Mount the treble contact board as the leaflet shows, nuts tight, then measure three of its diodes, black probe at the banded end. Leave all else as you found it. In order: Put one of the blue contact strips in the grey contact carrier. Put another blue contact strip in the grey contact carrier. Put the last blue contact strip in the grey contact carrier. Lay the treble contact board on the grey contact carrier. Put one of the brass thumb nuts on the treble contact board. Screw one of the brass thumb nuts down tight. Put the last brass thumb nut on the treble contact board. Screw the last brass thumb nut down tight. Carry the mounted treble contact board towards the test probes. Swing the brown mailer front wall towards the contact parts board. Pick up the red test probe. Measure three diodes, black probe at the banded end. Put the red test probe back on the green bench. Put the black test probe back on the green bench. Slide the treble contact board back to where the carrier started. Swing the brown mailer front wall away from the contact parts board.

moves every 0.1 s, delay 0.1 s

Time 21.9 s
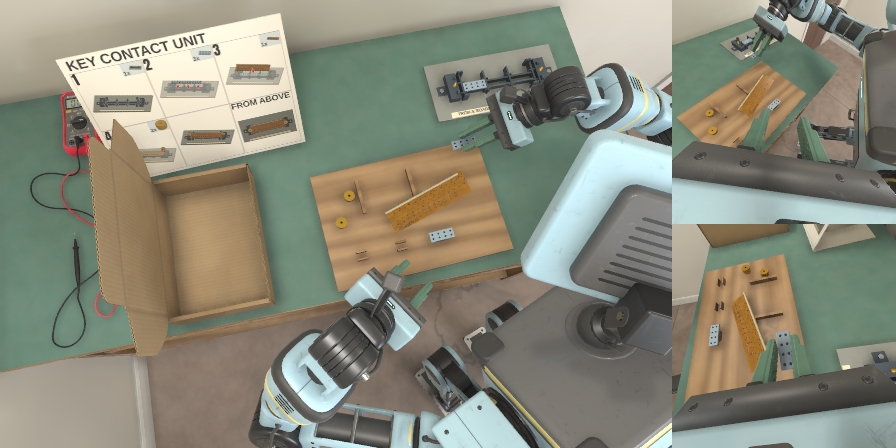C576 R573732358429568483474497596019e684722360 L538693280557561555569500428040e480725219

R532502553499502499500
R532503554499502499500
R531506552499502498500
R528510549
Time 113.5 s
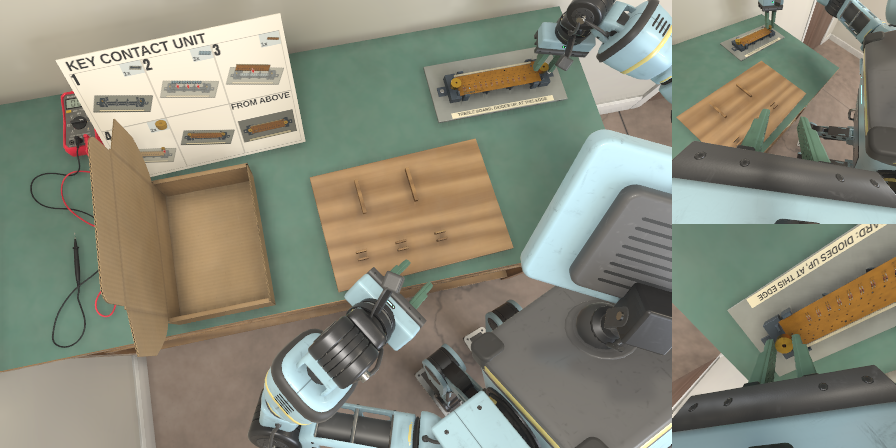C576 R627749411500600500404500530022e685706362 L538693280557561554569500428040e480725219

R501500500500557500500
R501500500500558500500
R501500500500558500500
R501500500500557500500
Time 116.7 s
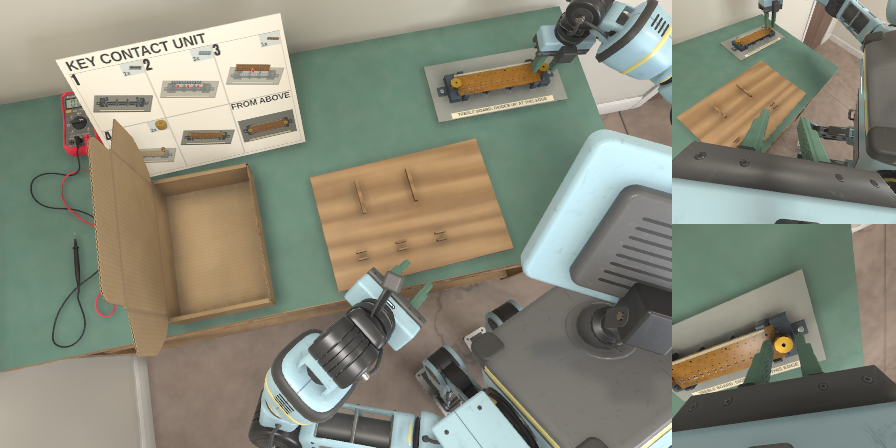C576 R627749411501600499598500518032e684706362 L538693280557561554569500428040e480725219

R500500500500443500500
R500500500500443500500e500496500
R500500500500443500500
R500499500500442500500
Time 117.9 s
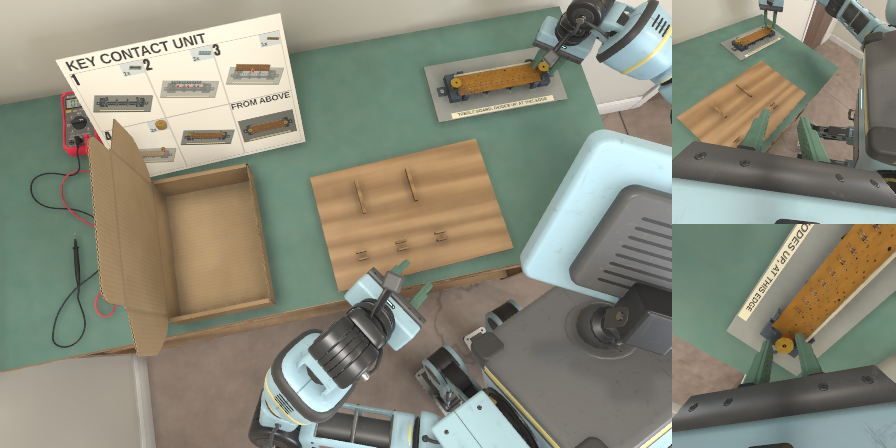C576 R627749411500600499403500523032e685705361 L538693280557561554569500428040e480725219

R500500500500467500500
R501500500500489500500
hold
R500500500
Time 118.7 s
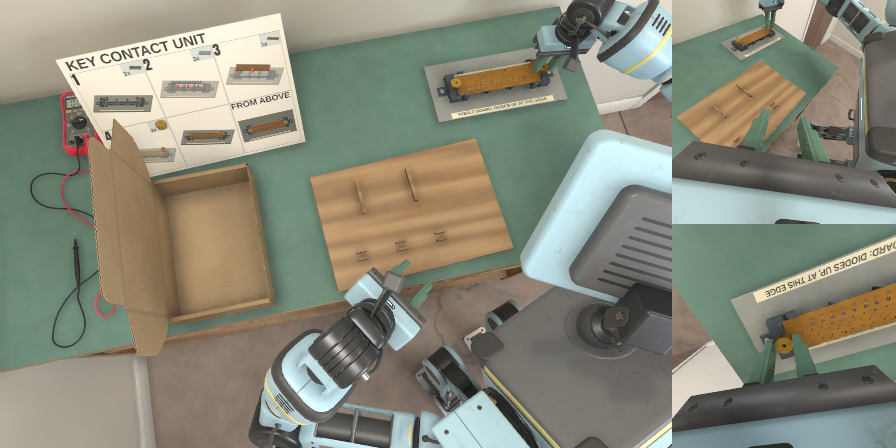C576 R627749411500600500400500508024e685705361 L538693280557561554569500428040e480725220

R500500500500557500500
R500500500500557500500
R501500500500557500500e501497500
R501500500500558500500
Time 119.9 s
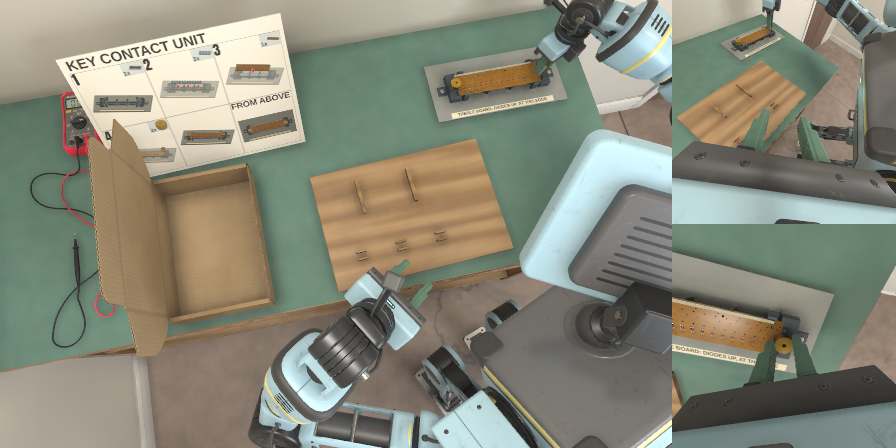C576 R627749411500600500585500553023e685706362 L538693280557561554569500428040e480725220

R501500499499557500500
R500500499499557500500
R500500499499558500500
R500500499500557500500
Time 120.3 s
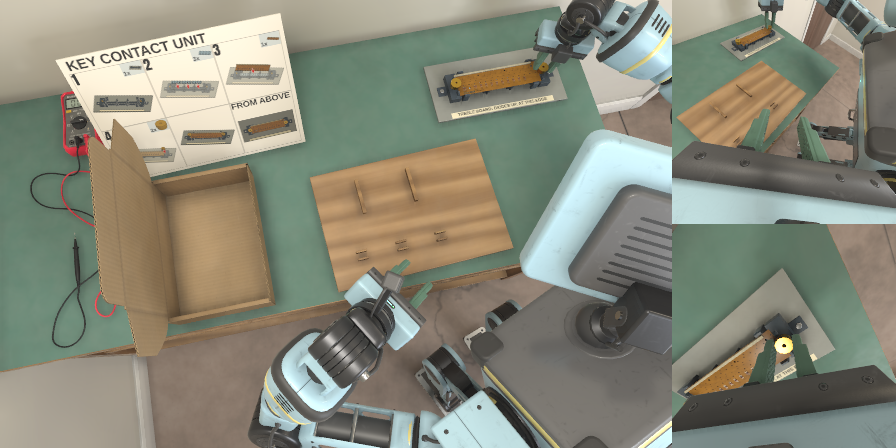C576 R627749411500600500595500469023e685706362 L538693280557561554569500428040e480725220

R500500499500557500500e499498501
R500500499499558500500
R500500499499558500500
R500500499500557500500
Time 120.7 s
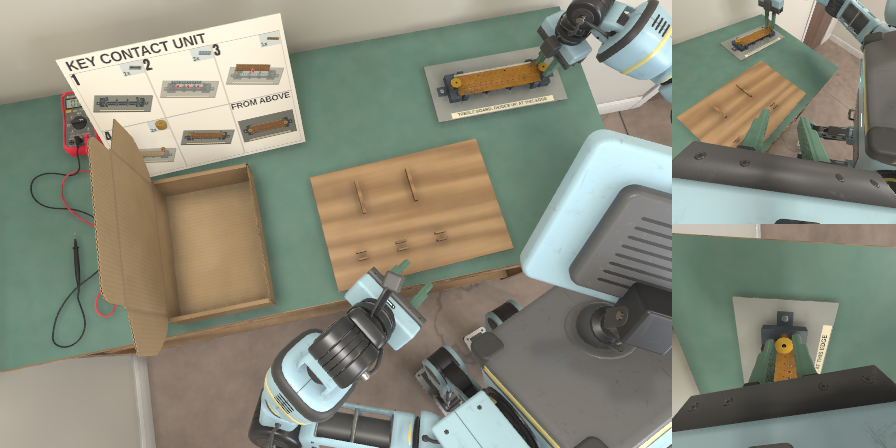C576 R627749411500600500537500407023e685706361 L538693280557561554569500428040e480725220

R500500499500549500510
R500500499499509500508
R500500500500465500500
R500500501500447500500e501497499
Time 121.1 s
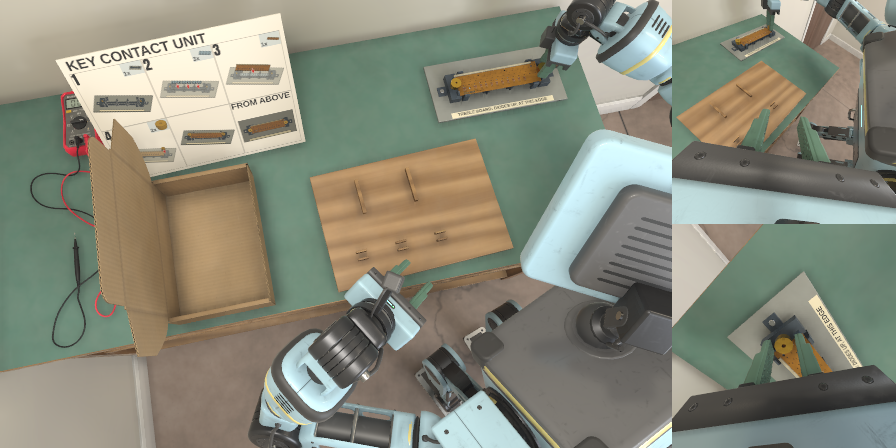C576 R627749411500600499482499402031e685707362 L538693280557561554569500428040e480725220

R500500500500443500500
R499499500500442500500
R500500500500443500500
R500500500500443500500
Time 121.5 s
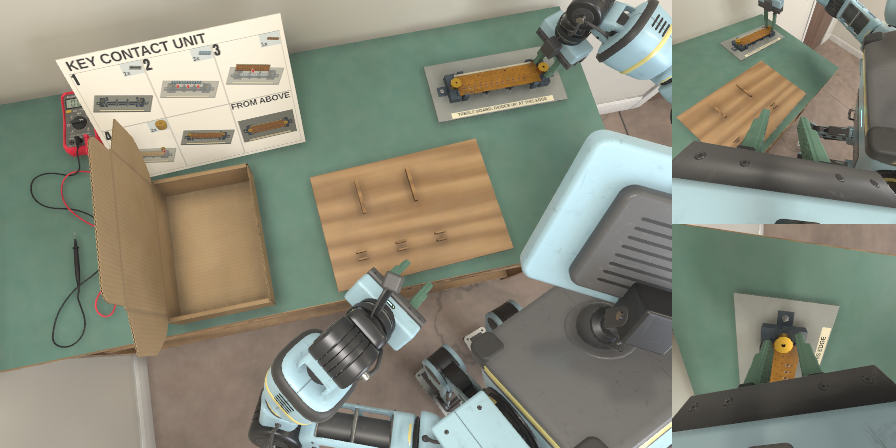C576 R627749411500600499562499421031e684706362 L538693280557561554569500428040e480725220

R500500500500443500500
R500500500500442500500
R500500500500443501500e501497500
R500500500500443501500
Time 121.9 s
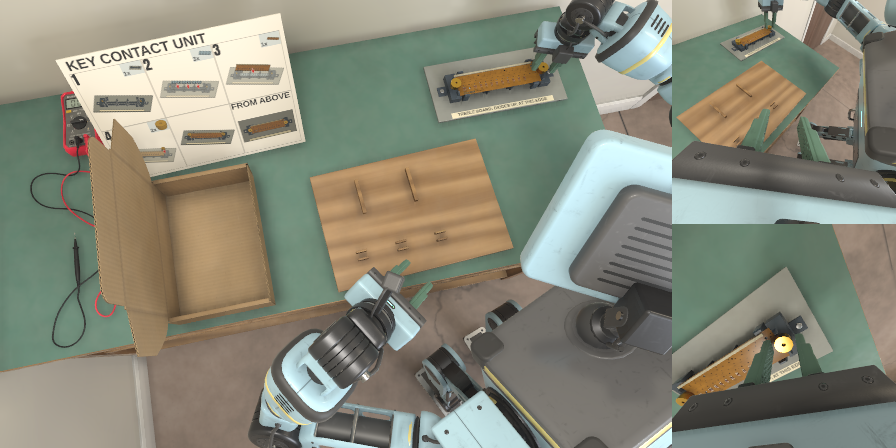C576 R627749411501600499600499496031e684706362 L538693280557561554569500428040e480725220

R500500500500443500500
R500501500500442500500
R500500500500443500500
R500500500500443500500
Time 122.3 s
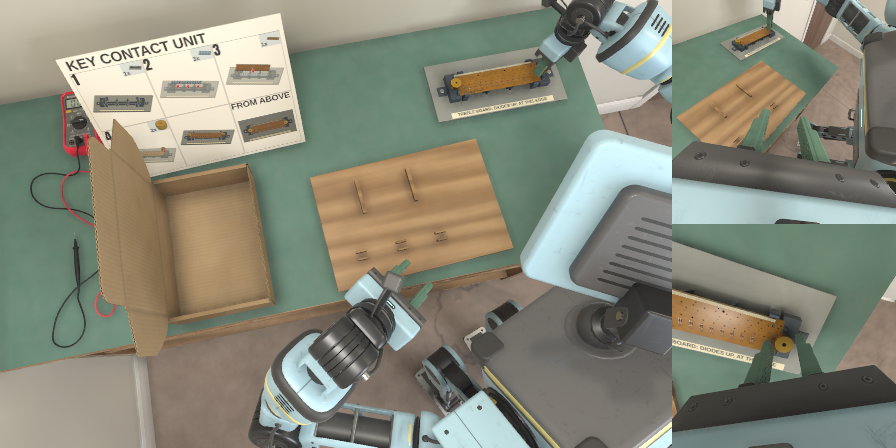C576 R627749411500600499567500574031e684706362 L538693280557561554569500428040e480725220

R500500500500443500500
R500500500500443501500e501497500
R500500500500443501500
R500500500500443500500
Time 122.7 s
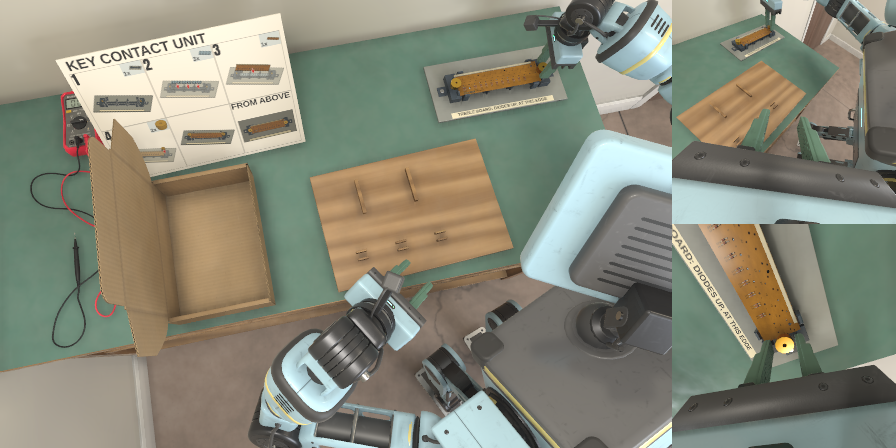C576 R627749411500600499486501599031e685706361 L538693280557561554569500428040e480725220

R500500500500443500500
R500500500500444500500
R501500500500444500500
R500500500500442500500
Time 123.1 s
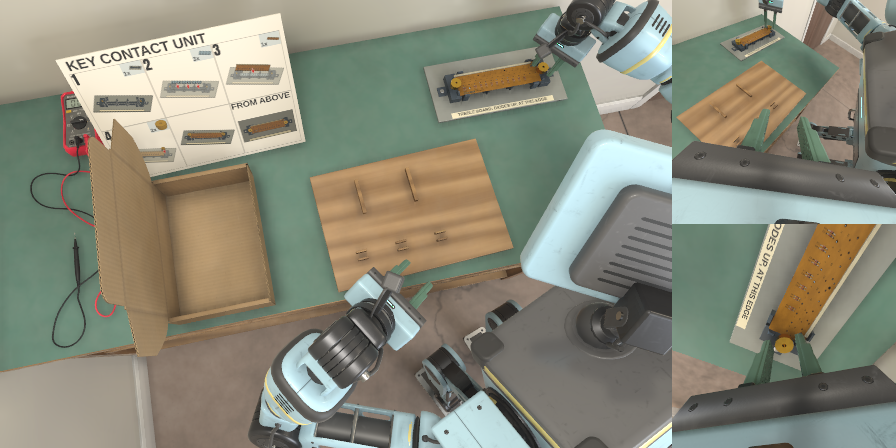C576 R627749411500600500416500554031e685706361 L538693280557561554569500428040e480725220

R500500500500447500500
R500500500500467500500
hold
hold
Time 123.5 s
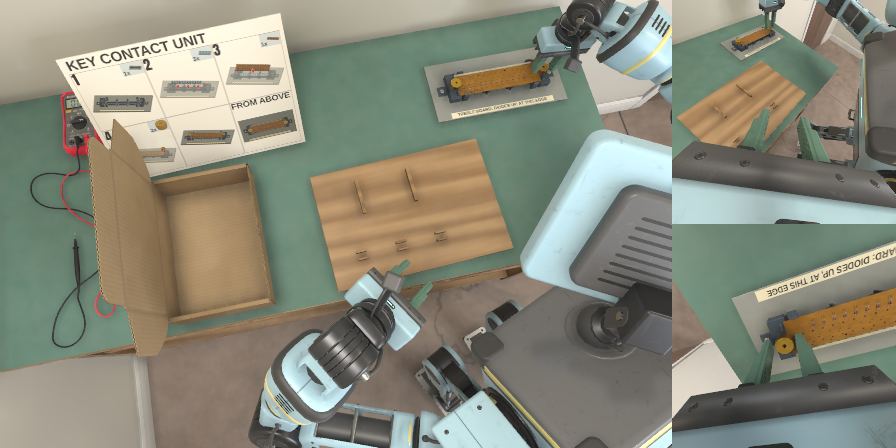C576 R627749411500600500401500484031e685706361 L538693280557561554569500428040e480725220

hold
R500500500500524500468e499496501
R500500500500548500500
R500500500500557500500
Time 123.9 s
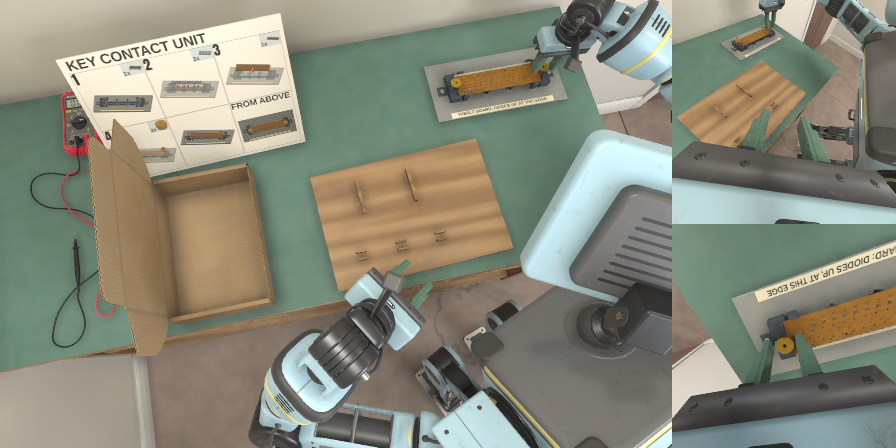C576 R627749411500600500400500508024e685705361 L538693280557561554569500428040e480725220

R500500500500558500500
R500500500500558500500
R500500500500557500500
R501500500500556500500e499498501
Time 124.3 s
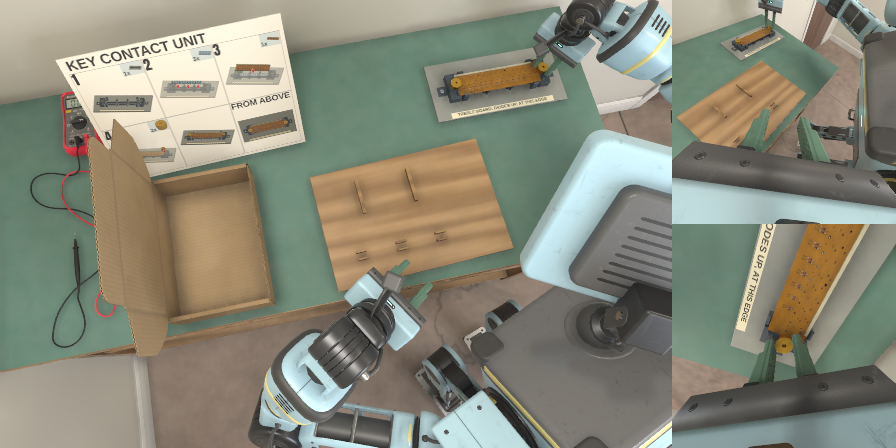C576 R627749411500600500434500575023e685706362 L538693280557561554569500428040e480725220

R501500500500558500500
R501500500499558500500
R501500499499557500500
R501500499500557500500
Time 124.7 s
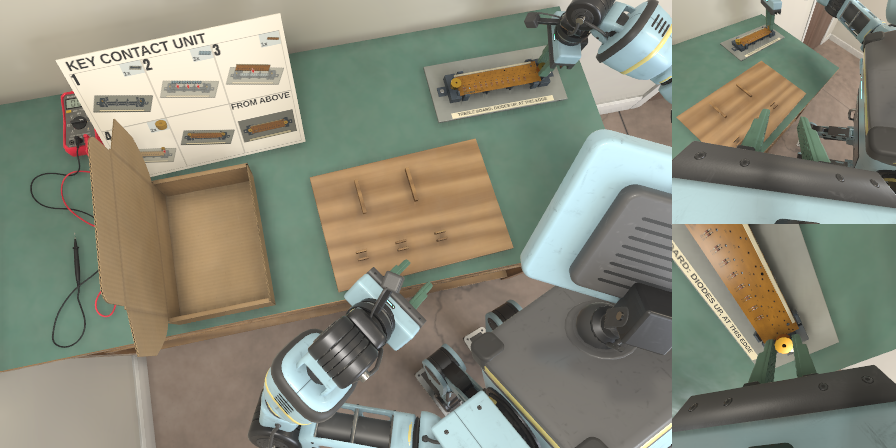C576 R627749411500600500515500599024e685706361 L538693280557561554569500428040e480725219

R501500499499557500500e499498501
R501500499499557500500
R501500499499557500500
R501500499499557500500
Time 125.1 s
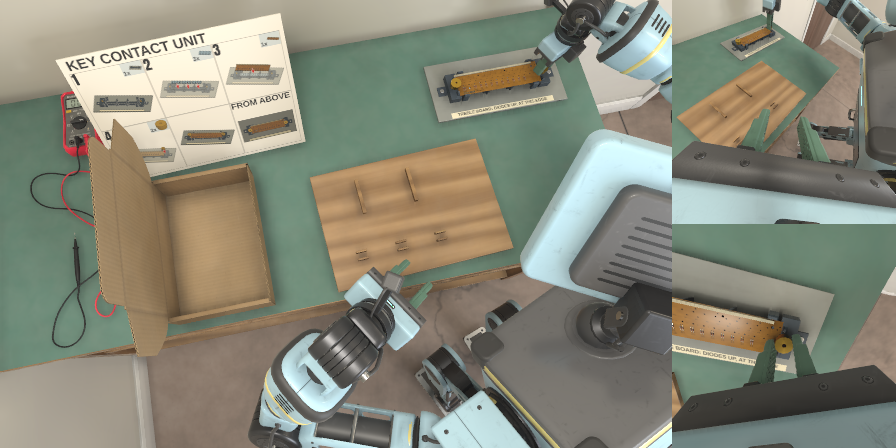C576 R627749411500600500585500553023e685706361 L538693280557561554569500428040e480725219

R500500499499558500500
R500500499499557500500
R500500499500557500500e499498501
R500500499500557500500
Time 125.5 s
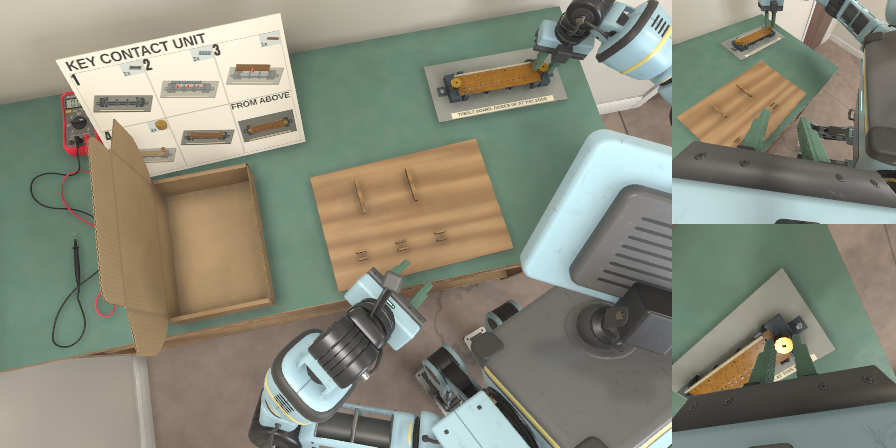C576 R627749411500600500591500458023e685706361 L538693280557561554569500428040e480725220

R500500499499556500500
R500500499499557500500
R500500499499558500500
R500500499499557500500e500497500
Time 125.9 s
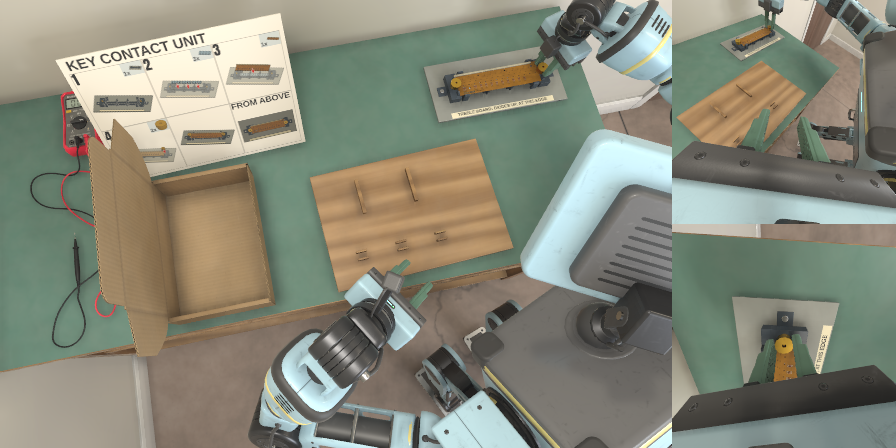C576 R627749411500600500537500407023e685707361 L538693280557561554569500428040e480725219

R500500499499549500510
R500500499499509500508
R500500500500466500500
R500500500500446500500
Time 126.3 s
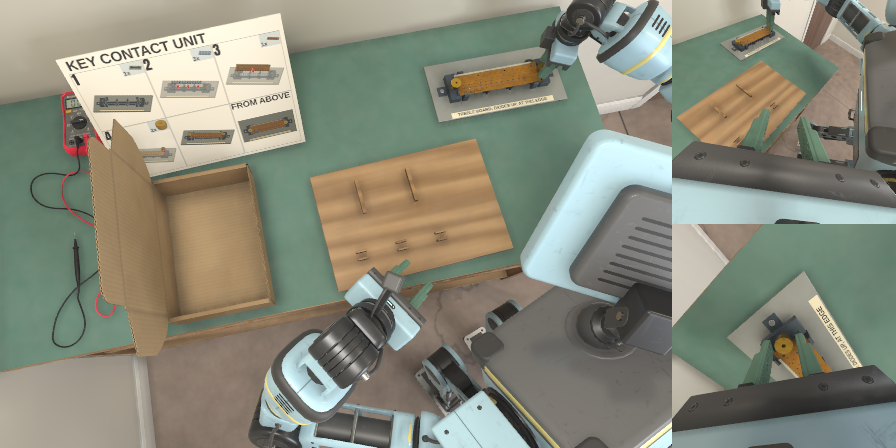C576 R627749411500600499491499400031e685706361 L538693280557561554569500428040e480725219

R500500500500443500500
R500500500500443500500
R500500500500443500500
R500500500500443500500
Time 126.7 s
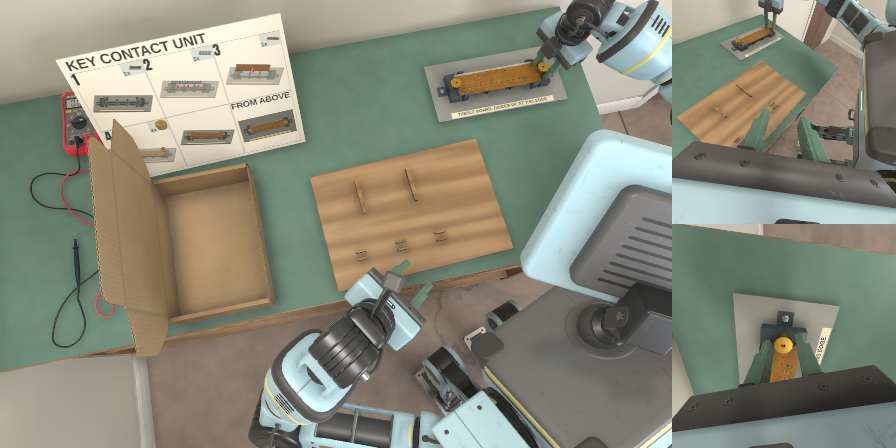C576 R627749411500600499569499428031e685706362 L538693280557561554569500428040e480725219

R500500501500442500500
R500500500500443500500e500498500
R500500500500443500500
R500499500500443501500
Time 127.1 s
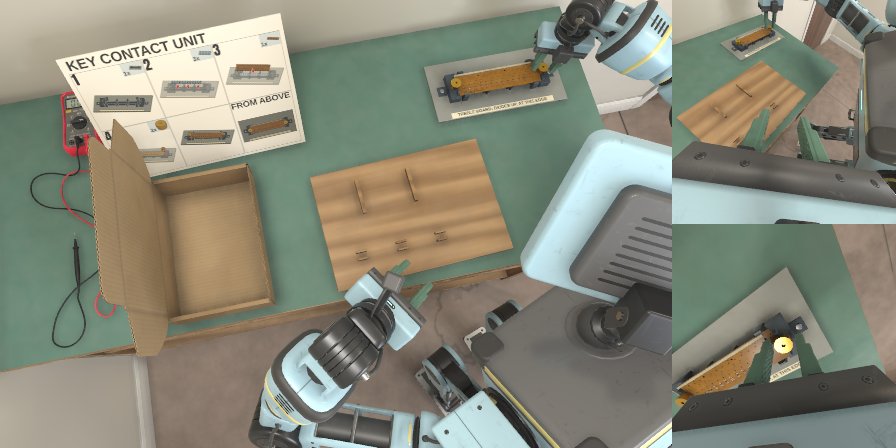C576 R627750411501600499600499496031e684706362 L538693280557561554569500428040e480725219

R500500500500443501500
R500500500500443500500
R500500500500443500500e500497500
R500500500500443500500
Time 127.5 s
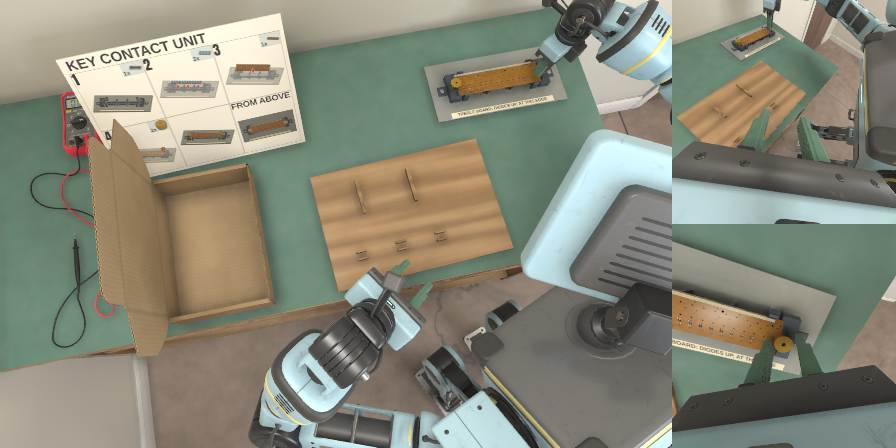C576 R627749411500600499567500574031e685706362 L538693280557561554569500428040e480725219

R500500500500443500500
R500500500500443500500
R500500500500443501500
R500500500500443500500
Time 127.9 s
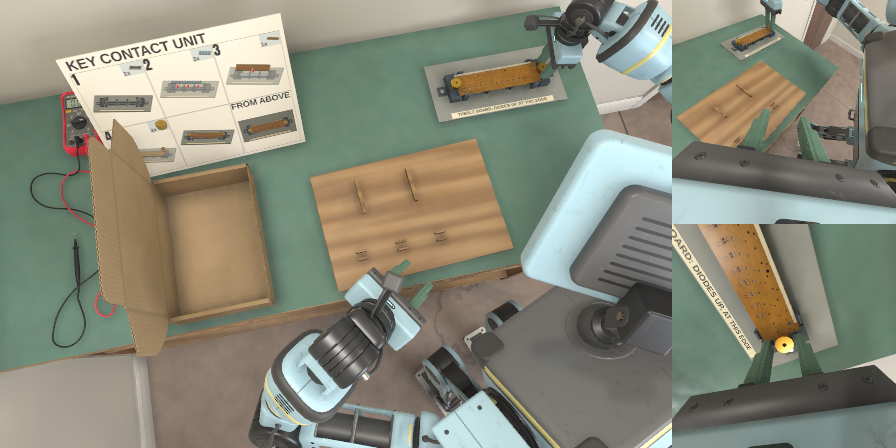C576 R627749411500600500476500597031e685706361 L538693280557561554569500428040e480725219

R500500500500443500500
R499500500500443500500
R500500500500443500500e499496501
R500500500500443500500
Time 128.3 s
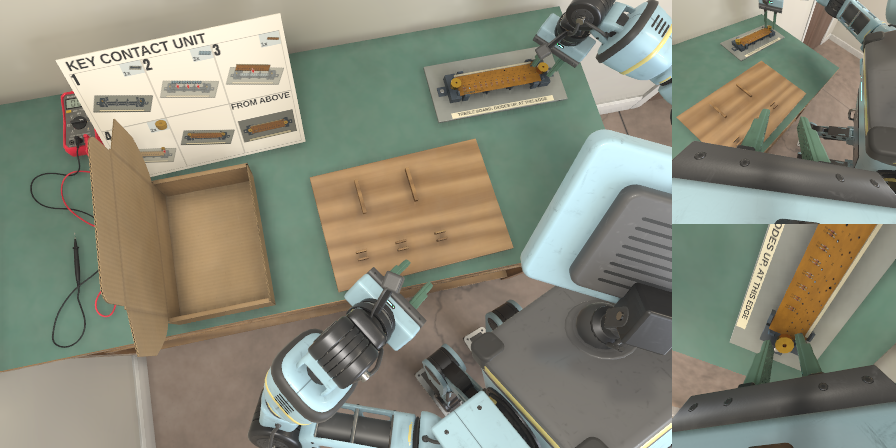C576 R627749411500600500415500553031e685706361 L538693280557561554569500428040e480725219

R501500500500447500500
R500500500500467500500
R500500500499489500500
hold
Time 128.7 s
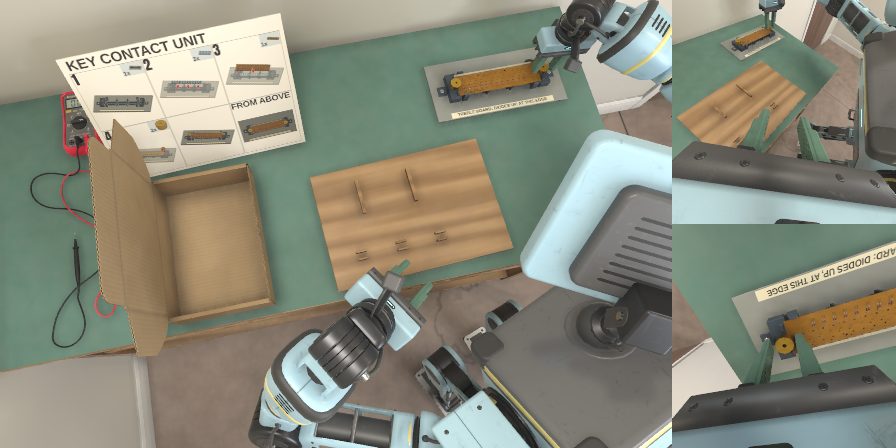C576 R627749411500600500401500484031e685705361 L538693280557561554569500428040e480725220

hold
R500500500501525500468
R500500500501549500500
R500500500500556500500
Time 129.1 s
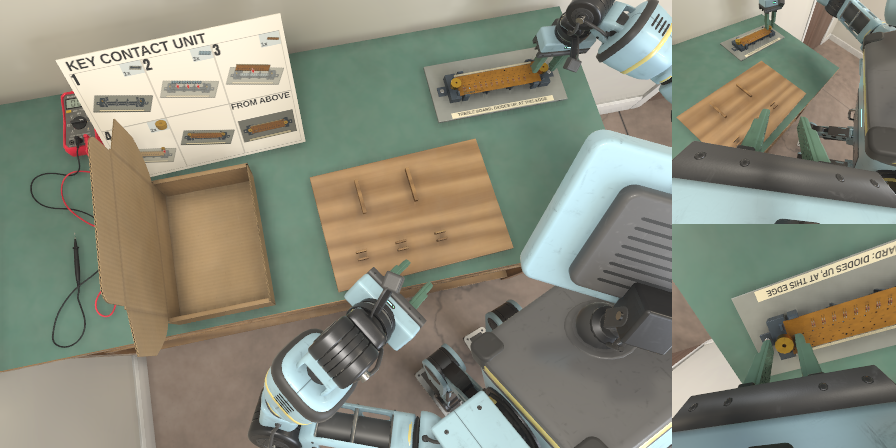C576 R627749411500600500400500508024e685706361 L538693280557561554569500428040e480725220

R500500500499558500500
R500500500500558500500e500497500
R501500500500557500500
R501500500500557500500
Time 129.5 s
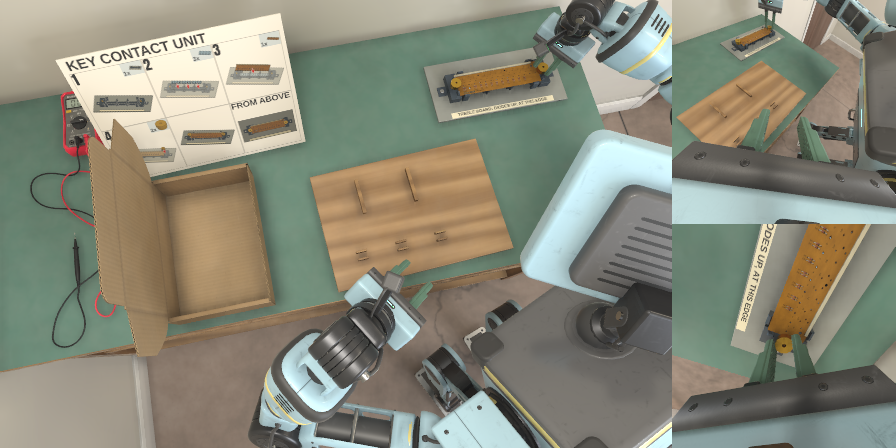C576 R627749411500600500433500575023e685706362 L538693280557561554569500428040e480725220

R501500500500558500500
R501500500500557499500
R501500499499557499500
R501500499500557500500
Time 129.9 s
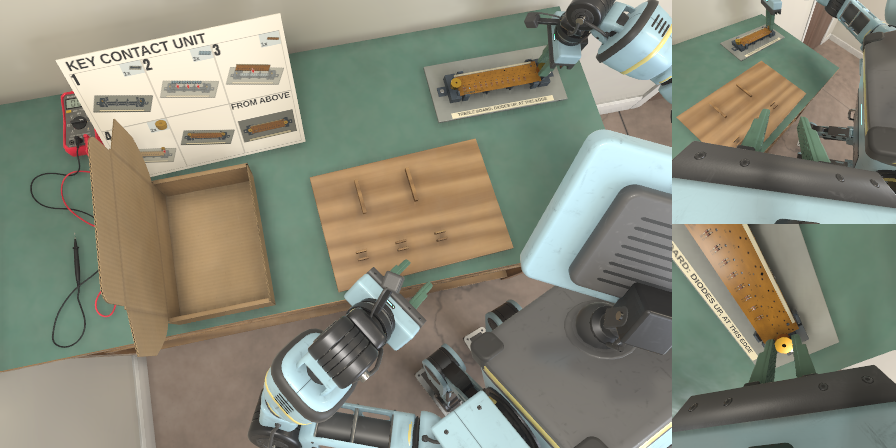C576 R627749411500600500525500597023e684706362 L538693280557561554569500428040e480725220

R500500500500557500500e500499500
R500500500500557500500
R500500500500557500500
R500500500500557500500
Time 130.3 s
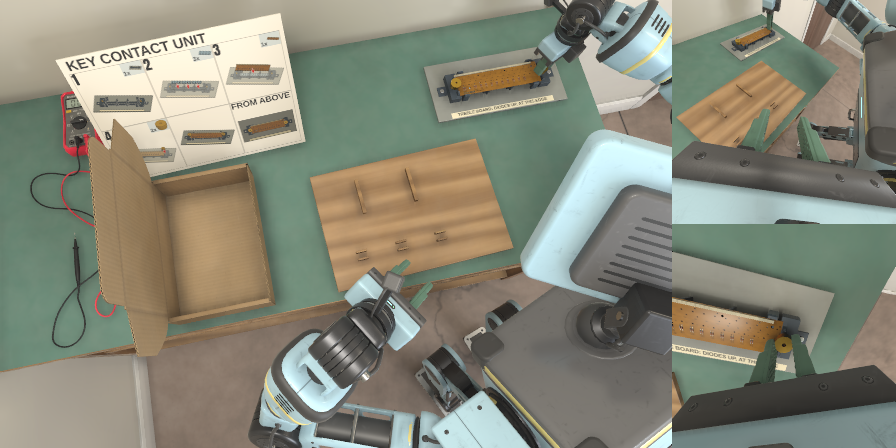C576 R627749411500600500590500543022e685706361 L538693280557561554569500428040e480725219

R500500500500557500500e499498501
R500500500500557500500
R500500500500558500500
R500500500499558500500
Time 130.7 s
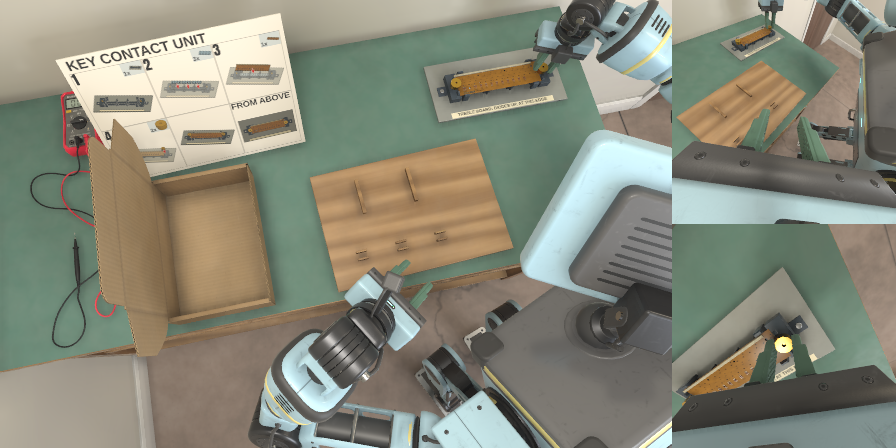C576 R627749411500600500595500469022e685706361 L538693280557561554569500428040e480725220

R500500500499557500500
R500500500500557499500
R501500500500556499500e500497500
R500500500500480501500
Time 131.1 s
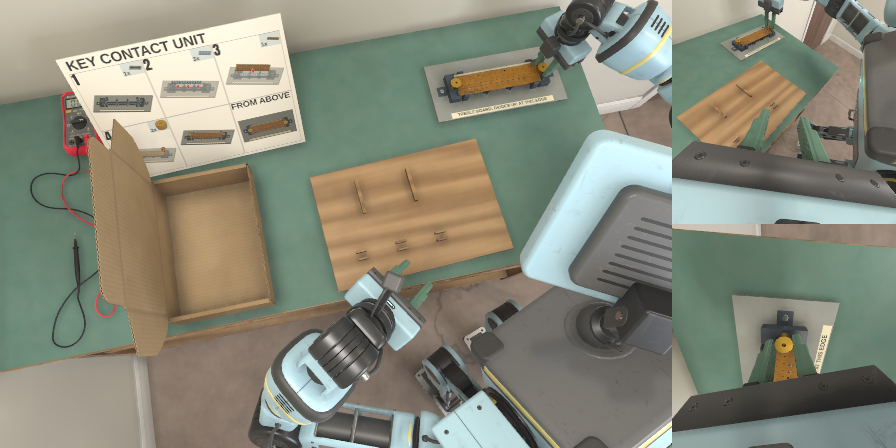C576 R627749411500600500529500404024e684706362 L538693280557561554569500428040e480725220

hold
hold
R500500500500494500500
hold
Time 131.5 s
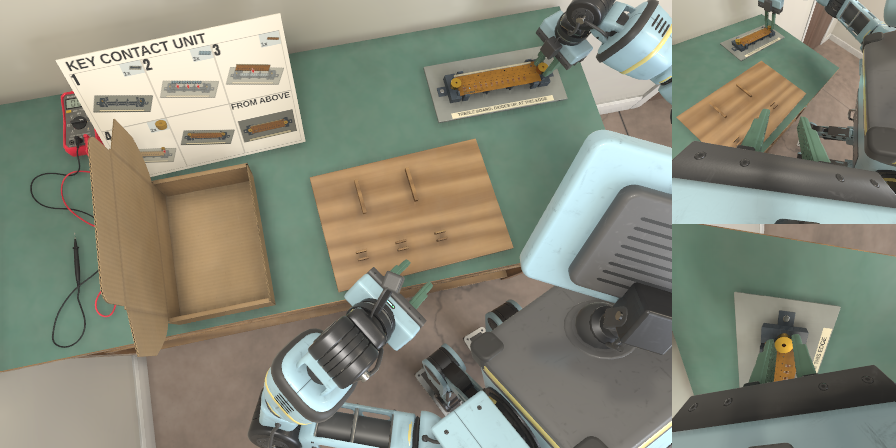C576 R627749411500600499554500416023e685706362 L538693280557561554569500428040e480725220

R500500500500502500500
R500500500500506500500
R500500500500508500500
R500500500500509500500
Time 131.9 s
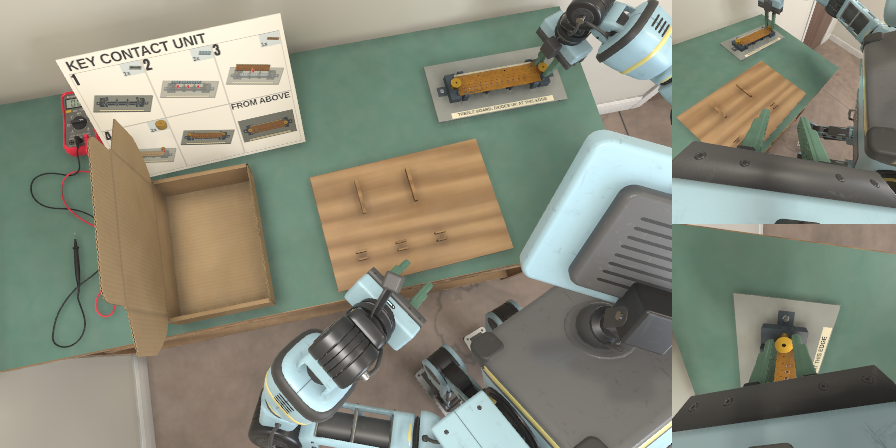C576 R627749411500600499549500413023e685706362 L538693280557561554569500428040e480725220

R500500500500510500500
R500500500500509500500
R500500500500509500500
R500500500500509500500
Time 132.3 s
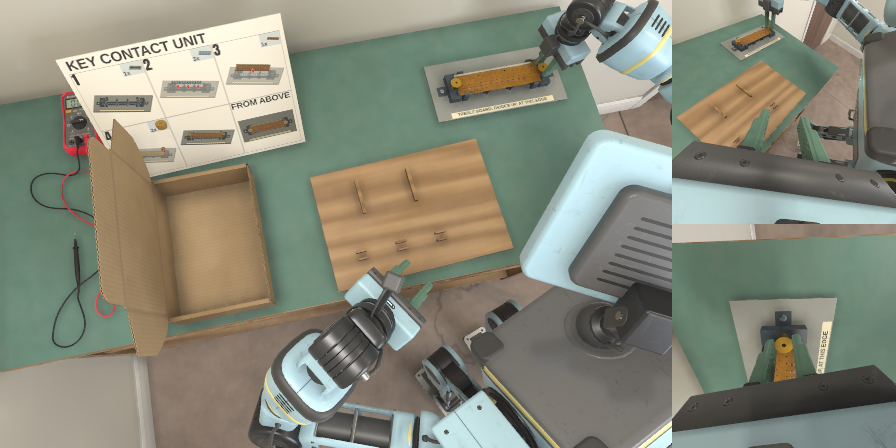C576 R627749411500600499538500408023e685706362 L538693280557561554569500428040e480725220

R500500500500509500500
R500500500500509500500
R500500500500509500500
R500500500500509500500
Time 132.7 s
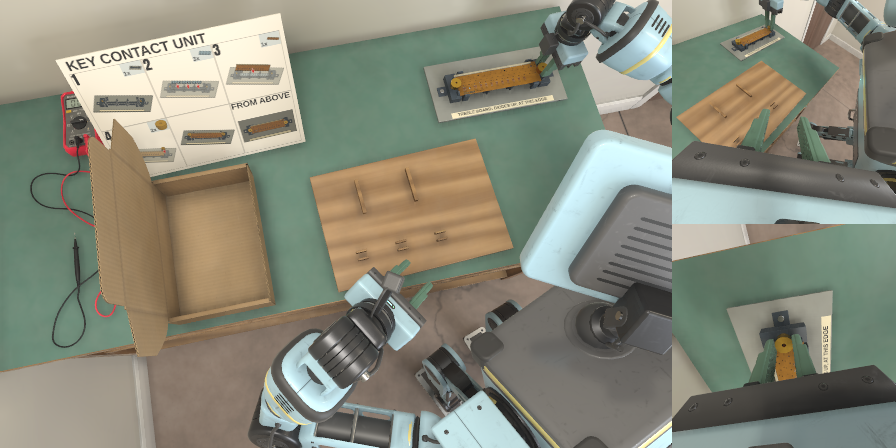C576 R627749411500600499523500403023e685706362 L538693280557561554569500428040e480725220

R500500500500509500500
R500500500500510500500
R500500500500508500500
hold
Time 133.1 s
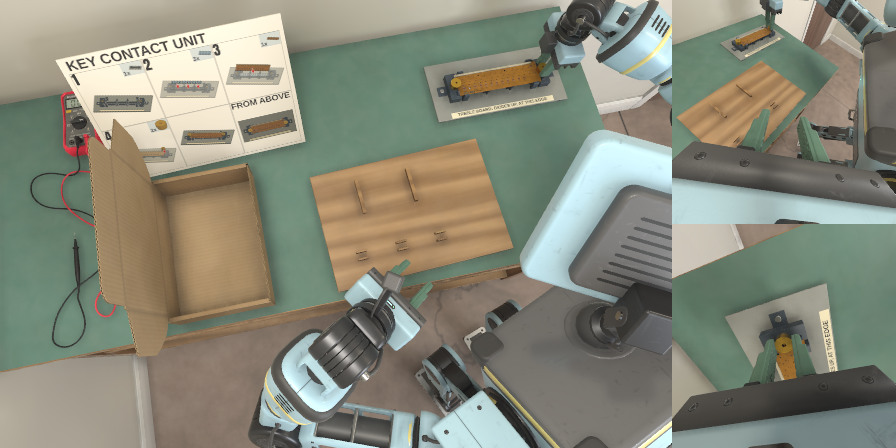C576 R627749411500600500509500400022e685707362 L538693280557561554569500428040e480725220

hold
R500500500500504500500
R500500500500508500500
R500500500500510500500
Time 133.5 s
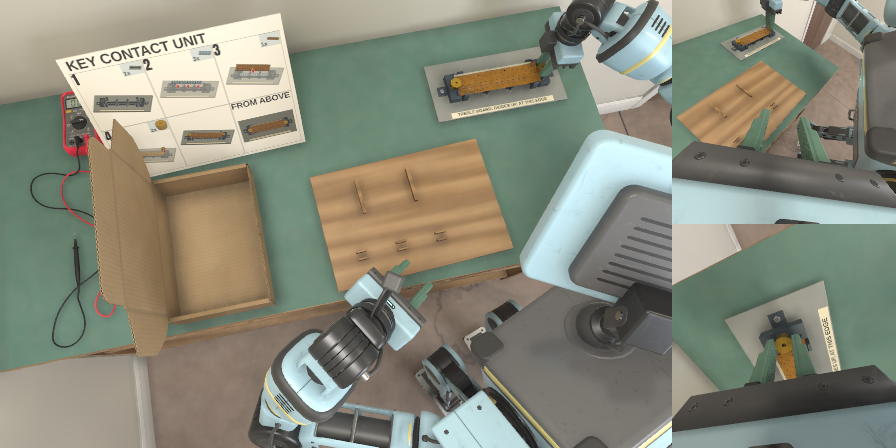C576 R627749411500600500506500400022e685707362 L538693280557561554569500428040e480725220

R500500500500510500500
R500500500500507500500
R500500500500499500500
hold
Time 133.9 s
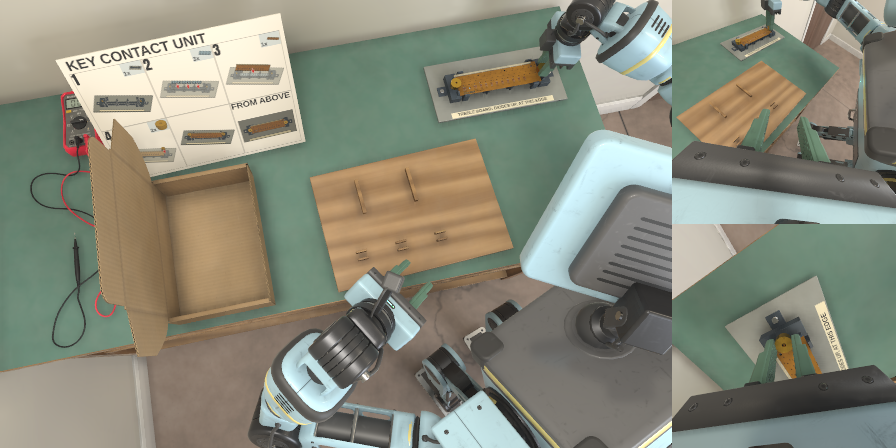C576 R627749411500600500495500400022e685707362 L538693280557561554569500428040e480725220

hold
hold
hold
R500500500500504500500
R500500500500508500500
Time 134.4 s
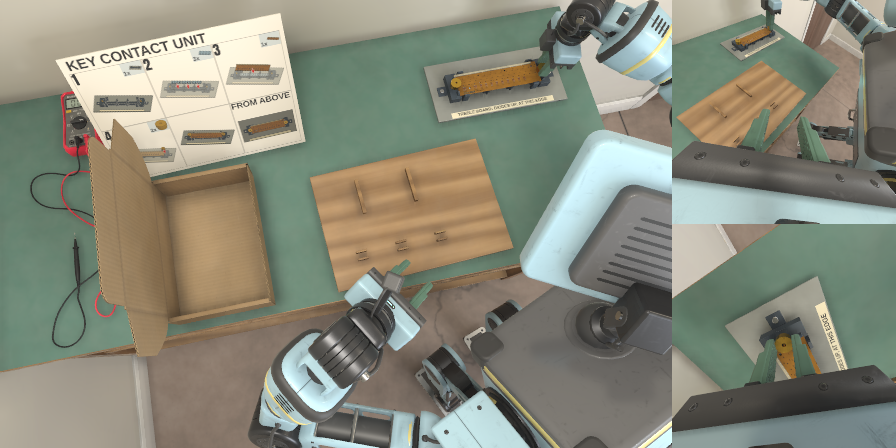C576 R627749411500600500496500400022e685707362 L538693280557561554569500428040e480725220

R500500500500511500500
R500500500500512500500
hold
R500500500500504500500
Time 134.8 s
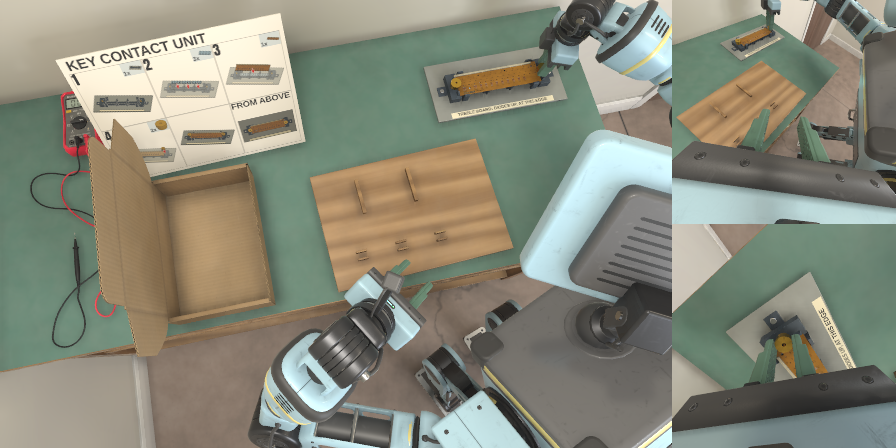C576 R627749411500600500484500401023e685707362 L538693280557561554569500428040e480725220

hold
hold
R501500500500502500513
hold
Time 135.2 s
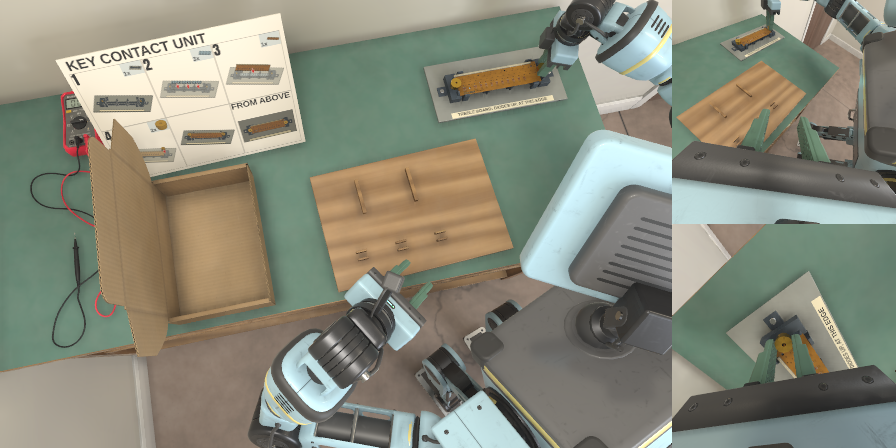C576 R627749411500600500483500401023e685707362 L538693280557561554569500428040e480725220

hold
hold
R499497500500497501500
R498492500500492502500
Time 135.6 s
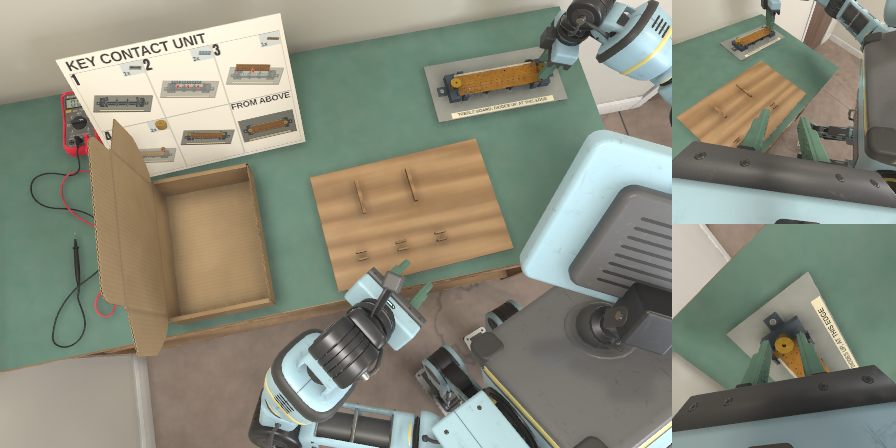C576 R627749411499600500482500402036e685707362 L538693280557561554569500428040e480725220

R496488499501487503500
R495488499501482504500
R494490500501477505539
R493491500502473506500
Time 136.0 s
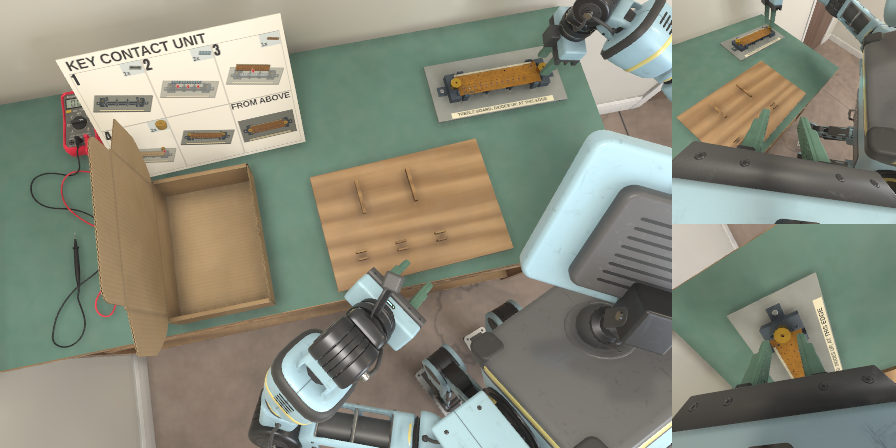C576 R625745411494600500505500400037e685706361 L538693280557561554569500428040e480725220

R492492499503471506500
R492493499504470506500
R493494500505470506500
R493494500506470506500
